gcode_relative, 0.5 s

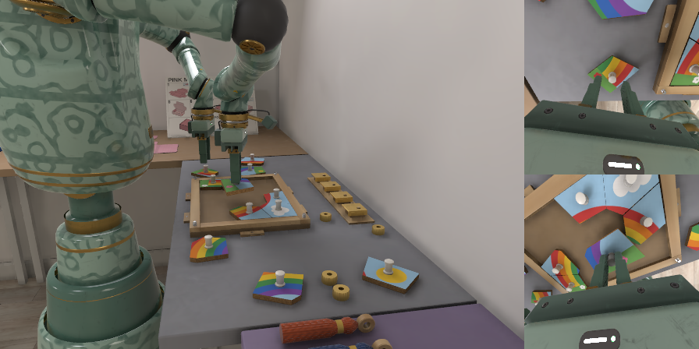R 339 -28 83, 0 -2 -100, -22 -98 2, 14. L 271 275 57, -1 0 -100, -23 -97 0, 36. Base. Camera 266 -912 357, 15 95 -29, 99 -16 -1

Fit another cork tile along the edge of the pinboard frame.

T1 G91 G1 X-48.6 Y62.1 Z-18.3 A-0.4 B-0.1 C-3.0 S0.0
T2 G91 G1 X-0.1 Y-0.9 Z-0.7
